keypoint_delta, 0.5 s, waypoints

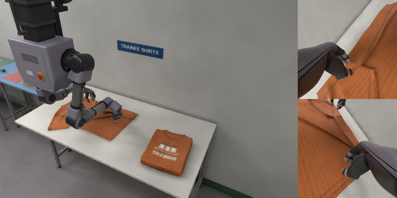R -242 1045 1321, 1 100 -4, -12 4 99, 23, tips 15 28 124, 22 66 126, 5 66 126, -13 67 122, -32 67 109. L -496 1029 1592, 0 100 0, -77 0 -64, 21, tips 15 -29 125, 22 -65 125, 5 -65 125, -12 -65 122, -32 -66 110. Base. Camera 1900, 1 53 85, 100 -2 0

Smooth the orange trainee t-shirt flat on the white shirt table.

R499512509503501503492498510t500500500i500500500m500500500r500499500l500499500 L559516523494500502508500497t500502500i500499500m500499500r500499500l500500500 B500500500
